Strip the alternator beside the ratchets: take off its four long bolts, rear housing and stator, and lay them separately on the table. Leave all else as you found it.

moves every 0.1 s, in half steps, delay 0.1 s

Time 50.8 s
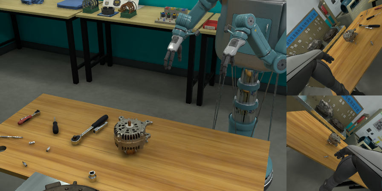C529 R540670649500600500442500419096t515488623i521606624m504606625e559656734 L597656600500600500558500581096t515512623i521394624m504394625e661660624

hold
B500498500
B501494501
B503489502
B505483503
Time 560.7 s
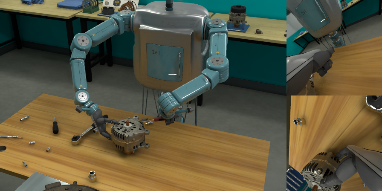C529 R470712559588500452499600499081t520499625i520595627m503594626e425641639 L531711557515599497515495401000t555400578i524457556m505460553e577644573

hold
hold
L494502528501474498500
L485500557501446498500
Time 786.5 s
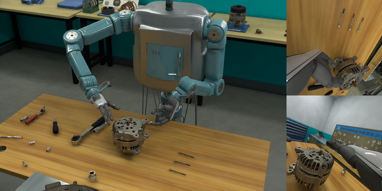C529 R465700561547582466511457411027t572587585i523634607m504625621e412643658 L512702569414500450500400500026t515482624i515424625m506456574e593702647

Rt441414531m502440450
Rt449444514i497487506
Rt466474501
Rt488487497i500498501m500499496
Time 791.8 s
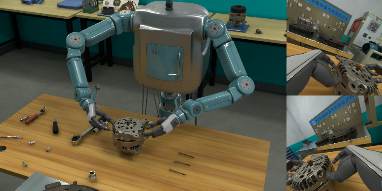C529 R463705559585542469466499406020t515522625i515571625m506543574e416644652 L504705548411542516518500598019t515477624i515429625m506456574e615681599

R512500497 L488500503
R515500496 L488500503
R516500494 L488500503
R518502495 L485502504t502501500
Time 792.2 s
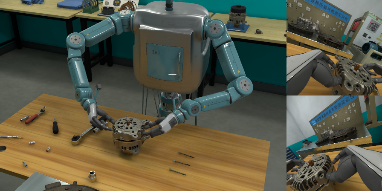C529 R464704558585543469466499406021t514521625i515571625m506543574e416644652 L503704548411542516518500598019t513477624i515429625m506456574e614682599

R520502494t503502500 L485502504
R520504494 L484504506t504501501
Rt504502500 L484504506t505501501
Rt505502500 Lt506501501
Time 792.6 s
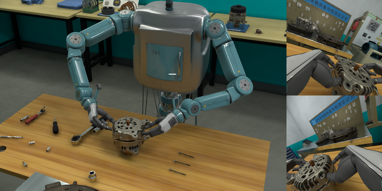C529 R465704558585543469466500406021t512522624i515571625m506543574e416644651 L502704548411543516518500598019t512477623i515429625m506456574e613681599

R521504492t506502500 L482504505t507501501
hold
Rt507502501 Lt508501501
R519504491 Lt509501502
Rt508502501
L481504507
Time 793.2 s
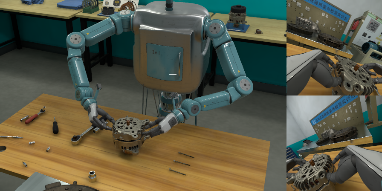C529 R465704559585543470467500406020t513522624i515571625m506543574e416644651 L503704548411543517518500598020t512478624i515429625m506456574e613681598

R521504492499502497500t508502501 Lt510500501
Rt509502501
R524504491499498497500 L479504508501502503500
R525502489498494499500 L477504507501506503500t510500500
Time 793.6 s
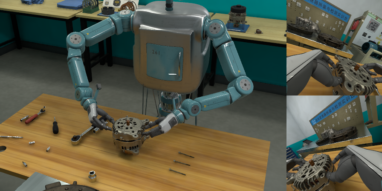C529 R465704559585543470467500406019t513523624i515571625m506543574e416644651 L503704548411543517519500598020t513478625i515429625m506456574e614681598

R525502487498492499500t509500500 L477502507501506503500
R527502488499492497500 L479502508499506502500t510499500
R526502490499492497500t510500500 L478500510499506502500
R526502490498492499500 L478500510501506503500t510499500
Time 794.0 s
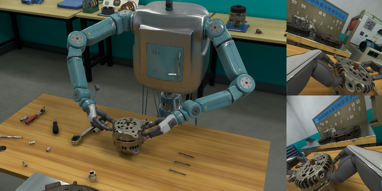C529 R465705558587543476473500404020t514522624i515570625m506543574e418641648 L502705548412543521524500597021t515479625i515429625m506456574e614677595

R527500493i500501501 Lt510498500i500499501
Ri500502501
L478500514
Lt509497499i500498501
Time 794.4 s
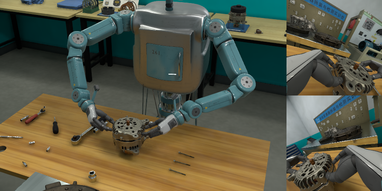C529 R465705558587544477475499403021t515521624i515570625m506543574e419641646 L502705548413543522525501597021t515479625i515430625m506456574e614675593

R528500495t509503500i500503501 Lt509496499
hold
Ri501504501
Rt509504500
Ri501504502 Lt509496500
R529496493t508504500
R529494493 L477498512
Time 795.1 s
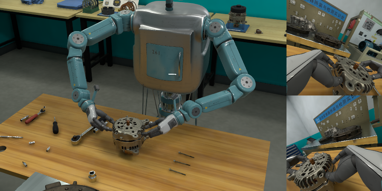C529 R465705558587544477474499403021t516521625i515571625m506543574e419641646 L502705548413543522525501597021t515479624i515428625m506456574e614676594

R529492493t508504500 L477494512
R529488493 L477490512
R529482493i501502500 L477484512
R529476493i501501500 L477480512i501500501
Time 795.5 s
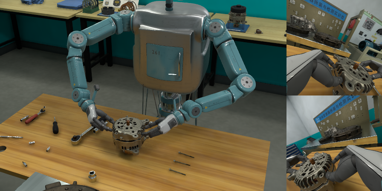C529 R465705558587544477474500403021t515522625i515573626m506543574e419640647 L502704548413544522525500597021t515478624i514428625m506456574e615676594

R527472493 L477474512t510496500
R527470494t511505499i502498499 L478468510i502501501
R527472494t512506499i502496499 L478470510
R527474494t514506499i503494499 L478472510t512495499i503504499
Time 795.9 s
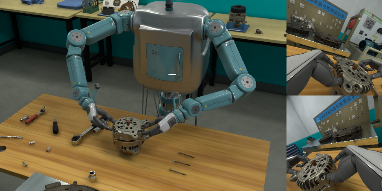C529 R465702558587545477475500403025t512520625i514577626m506543574e418638647 L502703548413545523525499597022t513478625i514425626m506456574e615675593

Rt509508499i503494499 L477476512t513495499
Rt506514498i503488498m500500498 Lt514495499i503505499
Rt506517497i503484498m500500497 Lt515495499i503506499
Rt506512498i502490499m500500497 Lt516495499i504507499
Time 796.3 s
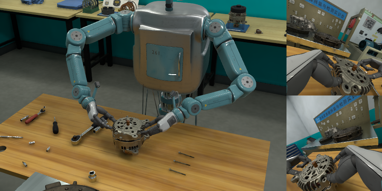C529 R466701558587545477475500403025t510520624i514576625m506543574e418637647 L502702548414545523525499597022t511478624i514425626m506456574e615675593

R524490495t506510499i502491499m500500497 Li504507499
R524494495m500500497 L477482512t511494499i503506499
R524498495 L478486510t505489498i502511498m500500498
R523502497 L480490511t505481496i503519496m500500497
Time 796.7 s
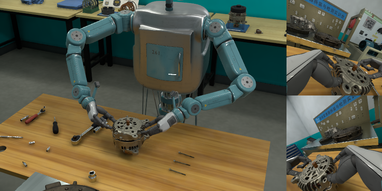C529 R466701557587544477474500403026t509519624i514576625m506544569e418637647 L502702548413545522525499597023t512479624i514426625m506456574e614675593

R523506497 L480494511t506471492i505528492m500500497
R519508497 L484498510t506469491i505531491m500500497
R516510498 L487500509t507472491i505529491m500500497
R511510500 L490502508t507486496i504520495m500500497
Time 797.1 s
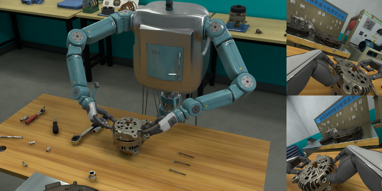C529 R465701557587543477475499403026t510519624i514575625m506544569e418638647 L503702548413543522525500597003t511463621i515434624m506457570e615675593

R508508501m500500501 L494502513t503505502i502508498m500500497
R505508502t503506499i501495499 L499502513t499525508i499485504m500500503
R501512503t503506499i501494499m500500499 L500506509t499522506i498482503
R502518501t502506499i501493499m500501498 L502512505t498520504i498482503
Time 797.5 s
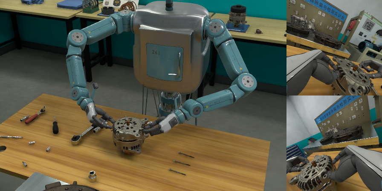C529 R465702558588543478476499403015t514527623i516570625m506543569e418639646 L503703548412542523525500597003t516464622i516435625m506457569e615675593

R502520501t501506499i500492499m500500497 L502514501i499493501m500500502
Rt500492502i499506502m500500506 Lt500503500i500502500m500500503
Rt500489502i499509502 Li500505499
R503500499t500488502i499509502 Lt500499500
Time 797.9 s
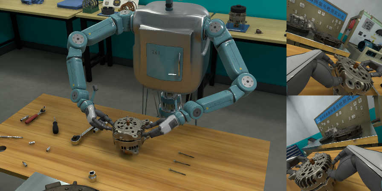C529 R464705558588543478476499403012t515528624i516568625m506543570e419641646 L503705548412542524526500597023t515479624i515425626m506457573e615675593

Rt500496500i499505500 L500500500
R500500500i499500500 Li500501500
R500500500t500501500i500498500
hold
R500502500 L500502500
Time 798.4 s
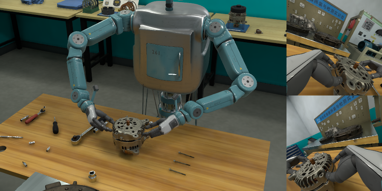C529 R464705558588543478476499403022t515522625i515573626m506544574e419641646 L503705548412542524526500597021t515478624i515428625m506457574e616675593

R500504500i500498500 L500504500
R500506500 L500506500
R500506500 L500506500
hold
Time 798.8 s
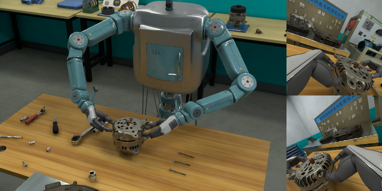C529 R465706558588543478476499403021t515522625i515572626m506544574e420642646 L503706548412542524526500597021t515478624i515428625m506457574e615675593

hold
Ri500500499
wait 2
R505500498 L496500500
R510500498 L490500502
R514500498 L486500502
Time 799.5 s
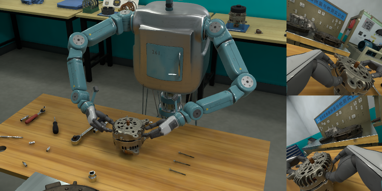C529 R465706558588543478476499403021t515522625i515571625m506544574e420642646 L503706549412542524526500597021t515478624i515428625m506457574e615675593

R520500496 L484500506
R525500494t500502499i500501501 L479500508
R531500494 L474502510
R536502492 L470502513i501500501
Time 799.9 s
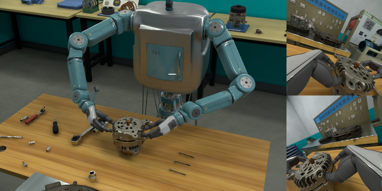C529 R465706558587543477474500403022t514520625i515570625m506544574e420642646 L502706548412543522525500597020t514478624i514429625m506457574e614676594

R538502493t501504500i501502501 L467502514t501498500i501499501
R541502492t502505500i501503501 L465502515i501498501
Lt501497500
Rt503506500 L464502517i502497502
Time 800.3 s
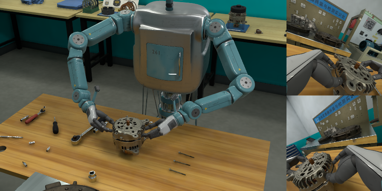C529 R465706557587544476473500404022t514520624i514570625m506544574e419642646 L502706548413543522524500597021t514480624i515431625m506457574e614676594

Lt502495501i502496502
Rt503507500i502504502
hold
Rt504507500 Lt502495500i502495501
Lt502494499
Li503494501
Rt505507500i503504501
Rt505507499 Lt502494499i503494502
Rt505508499
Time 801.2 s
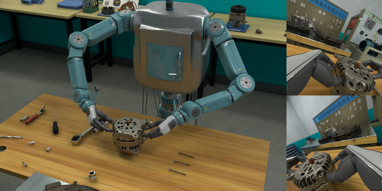C529 R465706558587544476474500404022t514521625i515572626m506544574e419642646 L502706548413543522524499597021t515479625i515429625m506457574e614676594

hold
L463500514
R542500490t505509499 L463498514t502494500
R542496490i502503500 L465496515
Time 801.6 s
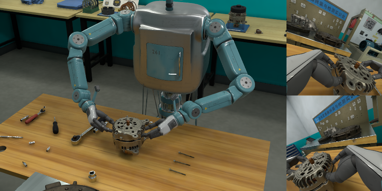C529 R465706558586544476473500404022t514521625i515571626m506544574e419642647 L502706548413544522524499597020t515478624i515429625m506457574e614677594

R542492490 L465492515t503493499i503494501
R540490489t506510498 L465490515
R539488491 L467488516
R539486491 L466486513i503498501
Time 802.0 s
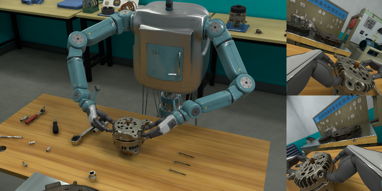C529 R465705558586545477474500404022t513521624i515574625m506544574e419641647 L502705548413544522524499597021t513477624i515425626m506457574e614676594

R540486489t508509499i503499501 L466486513t505495500i503500501
Ri504498501 Lt507496500i504501501
Rt509508499i504497501 Li504502500
Rt510508499i504496501 Li504503500
Ri504495500 Lt508497500i504503500
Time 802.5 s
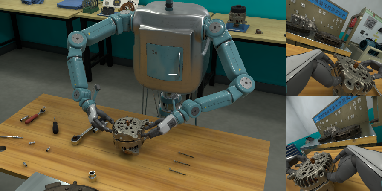C529 R465705558586545476473501404022t512523624i514575626m506544574e418641647 L502705548413545522524498597021t512477624i514425626m506457574e614677594

Rt511508499 Lt509496500i504504500
R542486490t512508499i505494500 L465486515i504505500
R542484490 L465484515t510496500
R543480491t513509499i505493500 L464480517t511496500i505505500
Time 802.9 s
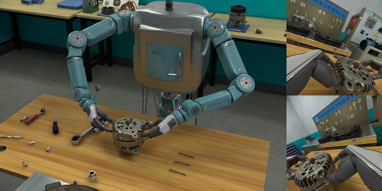C529 R465705558586545476473501404022t512522624i514574626m506544574e418641647 L502705548413545522524498597021t512478624i514426626m506457574e614677594

R543476491 L464476517
R543470491t514509499i504492500 L463470519t512495500i505506500
R544464489 L463464519
R547468493t515510498i504492499 L464466521t513495500i504507500
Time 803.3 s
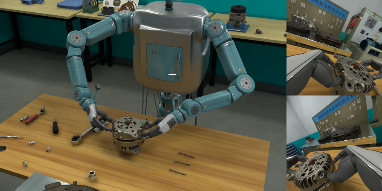C529 R465702557586545475472500404022t512522624i515574626m506544574e418640648 L502703547413545521523499597021t512478624i515426626m506457574e614677594

R548486495t515510498i503491499 L463482523t513496500
R546488495t515510498i503490498 L464484521t513496500i503509500
R547488497t516510498
R547490497i503488498 L463488523t514496500i503510499
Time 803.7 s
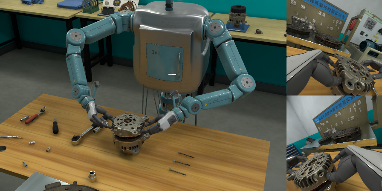C529 R465700557586545476473500404022t514522624i516575626m506544574e417638648 L502700548413545521524499597021t513477624i515426626m506457574e614676594

Li503510498
Li503510498
Rt516511498i502487498 Lt515495499i503510498
Rt516512498 L464488521
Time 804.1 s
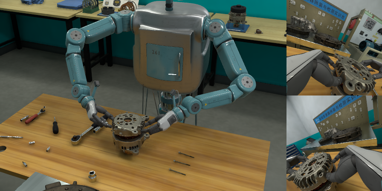C529 R465700558586545476474500404023t514521624i516574625m506544574e417638648 L502700548413545522524499597022t513479625i516427626m506457574e614676593

R544488494i502486498 L467484520i503511498
R540480494 L469476519
R539468496t517513498 L472466518t515493498
R537456497i502486498 L474454519i502511498
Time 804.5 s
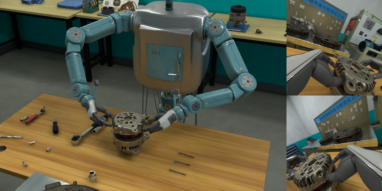C529 R465698558587544477474500403023t515520625i516573626m506544574e417636648 L502698548413544522525500597022t515480625i516428625m506457574e615675593

R542450499t516515497 L479448521
R551448503 L488446523t514492499
R568454511t514516497 L507454529t513491499
R581464519t514517497 L523464537
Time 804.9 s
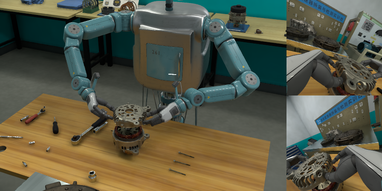C529 R467689559587544477475500403023t516519625i516572626m506544574e415631650 L505689549413544523525500597023t516480624i516428625m506457574e618672592

R597474528i501487497 L542478543t513490499
R607482535t514518496 L555488549i501511498
R609486540 L563494550t513489499
R605490540t513517496i502486497 L565496551
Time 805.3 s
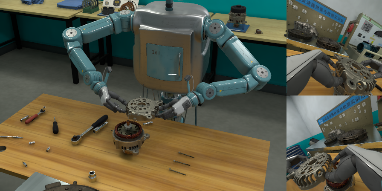C529 R482685566587544478475500403022t516521625i515573626m506544574e412640658 L519686556413544523526500597022t516480624i515429625m506457574e631667597

R599498538 L566502549t512488499
R599506538i502486497 L566506547i502509499
R598512540t508512497 L567514546t508488498
R597518542t506510497 L568518544t507489498
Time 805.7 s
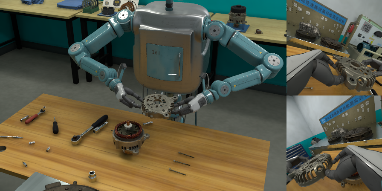C529 R498686574587544478476499403015t522527624i515570625m506544574e417662666 L537688564413543523526500597020t520478625i515430626m506457574e647657606

R592524539t504509498i502488497 L565526540t505490498
R583530535t503507499 L559532535t504491498i502508498
R566542528t501506499i502489498 L546544529t503491498i502507498
R552554521t500504499i502490498 L534554522t502492498
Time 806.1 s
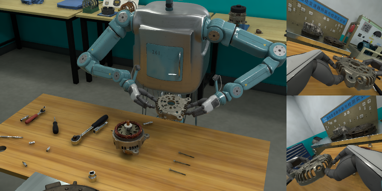C529 R513692582587543477475499403013t525528624i515568625m506544574e427677669 L552695571413543524526500597017t520476625i516432625m506457574e656647616

R537568515t498503500i502492499 L519566515t502492498i501505499
R528576510t497502500i502494499 L507574510t502493498
R524580506t496500500i502497499 L497576507t502494498i501504499
R525576503t494499500i501499500 L490574507t502495499i500503500
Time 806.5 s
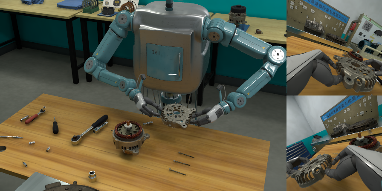C529 R518707584587543477475500403010t522529624i516564624m506544574e434686674 L557710573413543524526500597016t517475624i516432625m506457574e656652620

R526572501t493498500i501501500 L487568509t503495499
R528566502t494498500i501503501 L482562510t504496500i501502500
R528554502t497496500i500506502 L481550509i502501500
R528542502t499496500i500508503 L476536509t506497500
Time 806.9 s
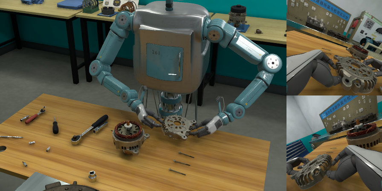C529 R520722584587543476474500403011t515526624i516562623m506544574e440690676 L558725574413544523525499597016t514475624i515432625m506457574e652662620

R530528502i500510503 L474522510t506498500i502500500
R530516501i500510503 L474510510i502500500
R530506501i500510503 L474500510t506499500
Ri501509503 Lt506500500i503499501
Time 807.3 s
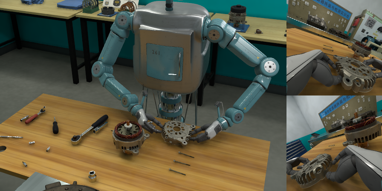C529 R520728584587544476473500404018t515523624i515569624m506544574e444692677 L558731573413544522524499597016t516474624i515431624m506457574e649666621

Rt501499501 L473492512t504501500
Rt501497501
Rt502496501i503503501 Lt502502500i502499501
R530494501t502495501i503501501 Lt502502500i503498502
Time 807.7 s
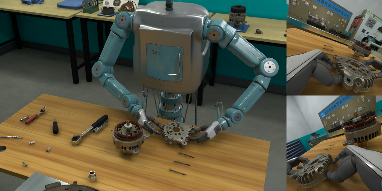C529 R520728584586544475473500404020t514525624i514576626m506544574e444693677 L557731574413544522524499597016t517475624i515431624m506457574e649667621

Ri504499500 Lt502503500
Rt503495501i504497500 Lt501503501i503497502
Ri504495500
Ri504495500 Lt500502500i503497501
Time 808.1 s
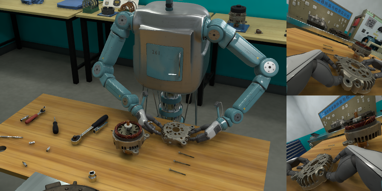C529 R520728584586544475473499404023t514522624i514577626m506544574e444693677 L557731574413544522524499597019t518477624i515431625m506457574e649667621

Rt503497501i504494500 Lt499501500i503496501
Ri504494500
R530498502i503494500 L476494509
R529506500497492492500t502501500i503493500 L476494509497504501500i503499501
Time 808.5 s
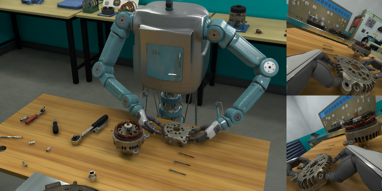C529 R520728584586544475473499404025t515519625i516574626m506544574e445693677 L557731574413544522524499597023t513480624i515427626m506457574e649667621

R530508501t502502499 L474496510496504498500t504498500
R532508501498494490500t502503499 L474500510498504499500t504497500
R534508502498494490500t501504499i502493499 L475502511498504499500i503500501
R534506502497492492500t501505499i502492499 L475504511t504496500
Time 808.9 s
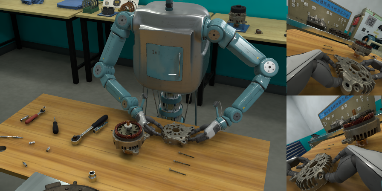C529 R520731584588541474472500404025t515519625i515574626m506544574e446693677 L557731574414547521524500597024t514481624i516427626m506457574e649667621

R535502500496492494500t502505499 L475506511t504495500
R535502500t503506499i503491499 L477508512t504494500i501501500
Ri503490499 L476508514t504493500i501502500
R534502502500492496500t502507500
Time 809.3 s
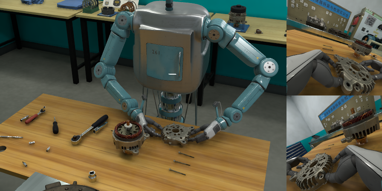C529 R520732584588539474472498404025t515519624i515574626m506544574e447694677 L557732574415548521524501597024t515481625i516426626m506457574e649667621

Rt502508500i503489499 L475506511500504500500t504492500
Ri503488499 Lt504492499i500503499
Rt501509499 Lt504491499i500504500
R534500502t501500499i502495499 L477506512t504497499i500497500
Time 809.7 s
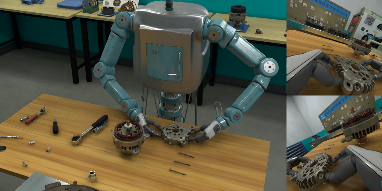C529 R520732584589538475473499404025t516520625i516575626m506544574e446694677 L557731574415548522525501597024t515481625i516426626m506457574e649667621

R530498502t501493500i502502500 L482506510t503504499i500491500
R520494505t501484499i502510500 L488502508t503512499i500483499
R510486507t501475500i503519501 L499492502t504520500i501475499
R497474507t501468498i503525500 L508478497t504530499i501466497
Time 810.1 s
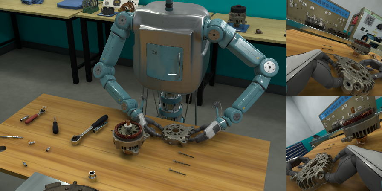C529 R520732585589538476474499403032t515515624i516580626m506544574e446694677 L557732574415548522526501597027t515482624i516423625m506457574e649667621

R477462507t503474497i499516499 L516462494t504529497i501475497
R464452512t501488498i497506499 L511454490501500503500i499497500
R452442514499500497500t499502501i497500500 L498452484503500503500t499502500i499506502
R441440515500502496500t499508502 L479450478502502505500t497494502i499507502
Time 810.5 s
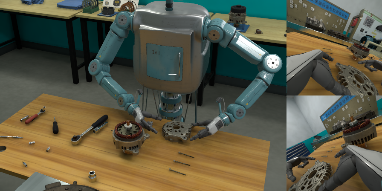C529 R515723587590537477475499403072t516485622i516600625m506544574e439690678 L559724573415547523526501597072t519513622i516395624m506457574e652661620

R427442520499502493500t499508502 L461454474504502506500t496493502
R417444520499502493500 L450460471503502508500
R412448515499502493500 L444462468502502510500
R411456504497502492500 L440464467503504508500
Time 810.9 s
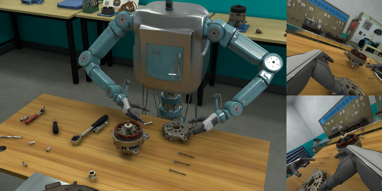C529 R499710590591533475474499404063t515494624i515600626m506544574e426680684 L550714567413542525528500596063t515506624i515400625m506457574e650659614

R408466489498502490500 L440466467503504508500
R408478470500504491500 L438472468503502508500
R410486455499504493500 L434480470503502508500
R422492443499502493500 L431486473503502508500
